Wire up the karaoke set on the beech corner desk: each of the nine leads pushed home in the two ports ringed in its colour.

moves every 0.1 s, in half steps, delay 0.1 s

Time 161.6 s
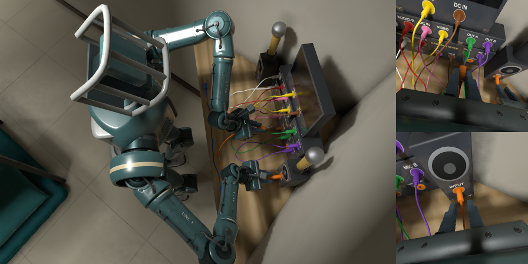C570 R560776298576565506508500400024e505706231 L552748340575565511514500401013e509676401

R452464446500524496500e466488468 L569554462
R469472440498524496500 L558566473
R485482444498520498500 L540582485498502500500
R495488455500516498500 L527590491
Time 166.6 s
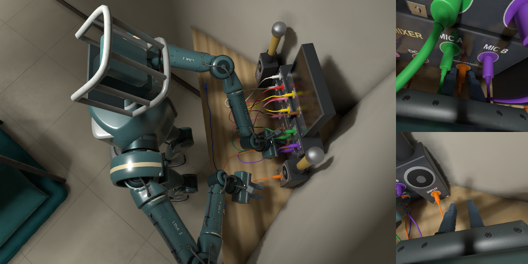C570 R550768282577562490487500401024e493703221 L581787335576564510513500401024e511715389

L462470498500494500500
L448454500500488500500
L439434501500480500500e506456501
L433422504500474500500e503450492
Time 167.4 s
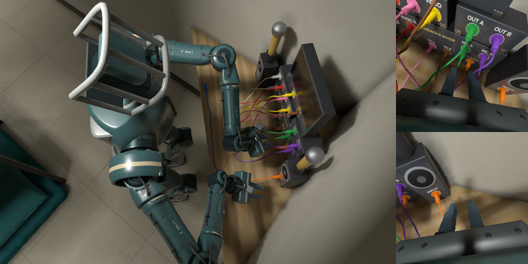C570 R550768282577562490487500401024e493702221 L559764335571564529538500407024e512701389

L437444535502460500500e497472490
L436470551500458500500e498468500
R500500500500502500500 L435498569500458500500e497458506
R498498500500504500500 L436516583502460500500e497454510
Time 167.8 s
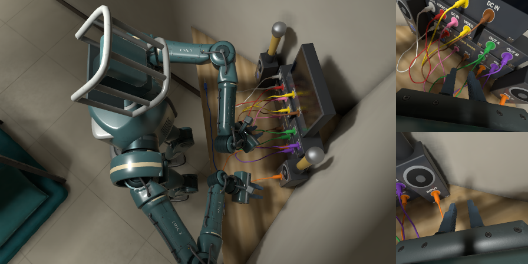C570 R550769282577563489487500401024e493703221 L546752342560564548562500422024e512695388

R490502501500508502500 L435532589502460500500e496460516
R482500500500514500500 L435536591502458500500e494460513
R472500499500524500500 L435536591500458500500e494460515
R462500498500530500500 L433536591500458502500e497478522
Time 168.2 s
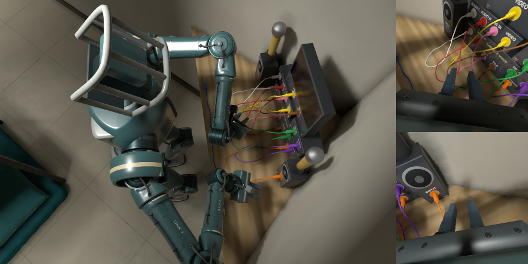C570 R548768282576563485481500402024e495704222 L533757359545563563581500442024e511686391

R456500499500536500500 L433536591500458502500e497484522
R454502499500538500500 L433538591502458502500e500496532
R452500498500540500500 L433534587500460500500
R452498500500540502500 L431536587500460500500
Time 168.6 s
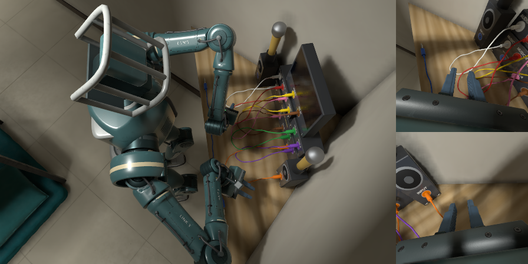C570 R540769281571563468458500409024e503707229 L520764378525563573594500467024e511682396

R450500500500540502500e539518549 L431536587500460500500
R452502500500538502500e552478569 L434538583500462500500
R450502498500538500500e559446580 L439544575500466500500e497538562
R452498498498540500500e551446579 L444552566500472502500e495550558
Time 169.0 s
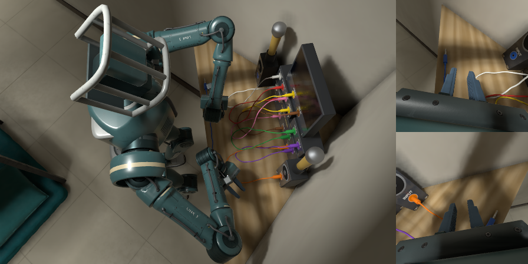C570 R529769282558564450434500425024e512709240 L505771395505563577600499495024e511687408

R452500498498542500500e538464569 L453552553500480502500e498528534
R452504498500540500500e528480556 L465546538500486500500e497534528
R456514499502540500500e521490547 L480534520
R464526502502540502500e517496542 L487524511500496500500
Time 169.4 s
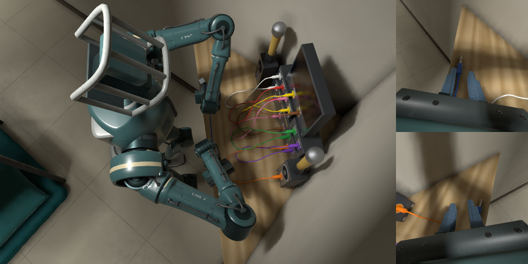C570 R519769282542564435416501446024e520701255 L496782407492563577599500511024e510694417

R474540501500540502500e515500546 L496510504
R482550500500538500500e513502542
R486550500500534500500e507518525
R490544503502530502500e501528508
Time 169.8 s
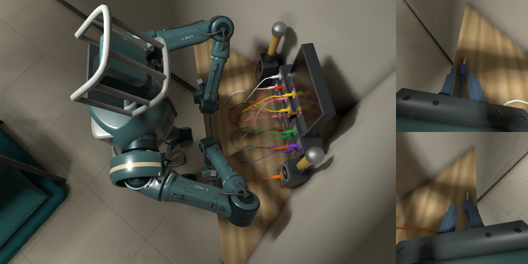C570 R513777282522564426404500472024e523701264 L494785408491563577599500512024e510698419

R492534503502522502500e500524502
R496522502502514500500
R498510500
R500504500500502500500
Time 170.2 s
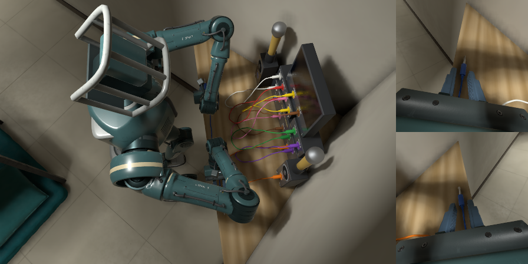C570 R511784282509565424401500488024e524706265 L494785408491563577599500512024e510698419

hold
hold
R501504494 L501506506
R504510486 L502512514
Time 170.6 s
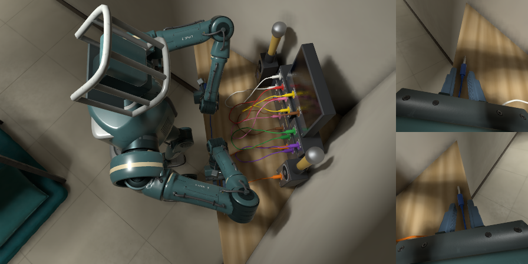C570 R511785282508565424401500489024e524706265 L494785408491563577599500512024e510698419

R507518477500498500500 L501520522
R508524471 L503526529498498500500e492520531
R507526473 L503528525e488528535
R504524480500498498500 L502526518e491528527
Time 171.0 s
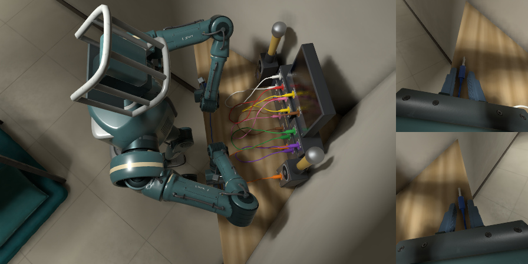C570 R512788278509565424401500488024e523707262 L494789413490563577599500513024e509700422

R501522488 L501522510e492528519
R501518494 L501518506e492528515
R500512500 L500514502e495520511
R500510500 L500512502e495518511
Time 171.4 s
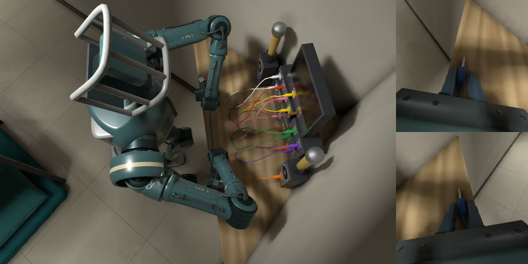C570 R513792275510564424401501487024e522709261 L495793415490564576599500513024e507706427

L500504500
R500502500
hold
L500504500498500502500
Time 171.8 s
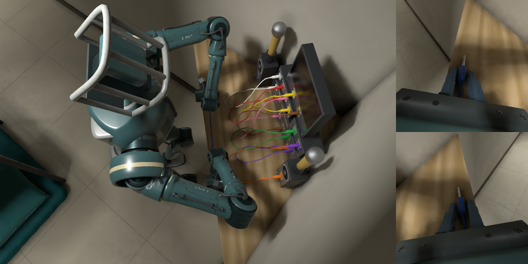C570 R513794275510564424401501487024e522710262 L495794415490563577599499513024e507708428

hold
hold
R500502500500500502476 L500502500498500500476
hold
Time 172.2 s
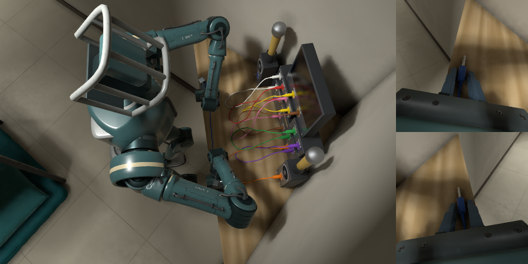C570 R513794275510564424401501487024e522710262 L495794416490564576599500513024e507708428

hold
hold
hold
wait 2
R498490500500498500500 L498496500500504502500
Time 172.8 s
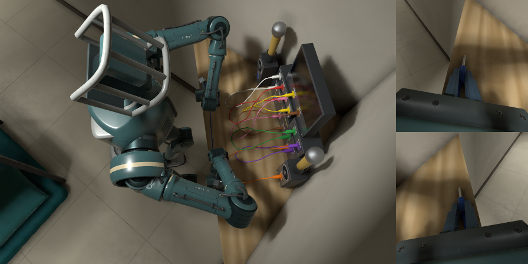C570 R513794275510564424401500487013e522710262 L495794416490564576599500513014e507708428

R500476500500494500500 L498488500500508502500
R504456504500488500500 L502476500500516500500
R505440513500482500500 L506470501500522500500
R507428525500474500500 L512468503500530500500
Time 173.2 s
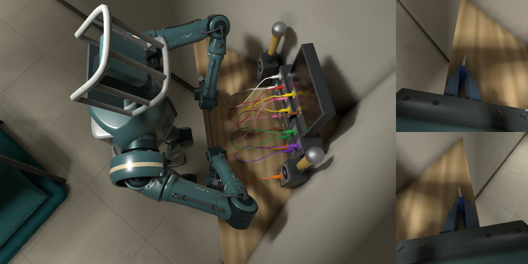C570 R513787276515564425402500481013e522707261 L495791416496564577600500505014e507706428

R512426536500468500500 L518468504500534500500
R518432550500466502500 L526474505500536500500
R521444563500464502500 L534482506500536500500
R523458575500462500500e511450574 L541488507500538500500
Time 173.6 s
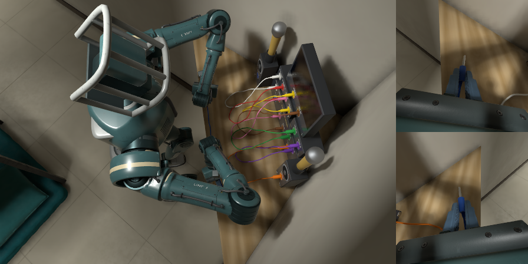C570 R516773284531565430409500459013e523697264 L499785416515564575598500481014e507699428

R526468584500462500500e508446590 L543490507500538500500
R526472588500464500500 L543492509500538500500e493478511
R526474590500464500500 L543492507500536500500e487486527
R528474590500462500500 L544492505500536498500e481496542
